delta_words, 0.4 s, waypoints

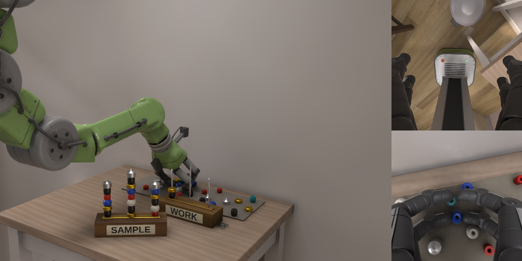R -22 418 1134, 37 83 43, 76 0 -66, 3, tips 18 -11 131, 18 8 131, -18 16 131, -18 -16 131. L -562 266 1033, 0 100 0, 98 0 18, 126, tips 18 74 147, 18 -74 147, -18 -74 147, -18 74 147. Base. Camera 1253, 1 23 97, 100 -3 0

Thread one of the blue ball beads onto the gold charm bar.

R up 12 near 1 cw 1 close 2t500506500i500496500m500500500r500500500 B500500500
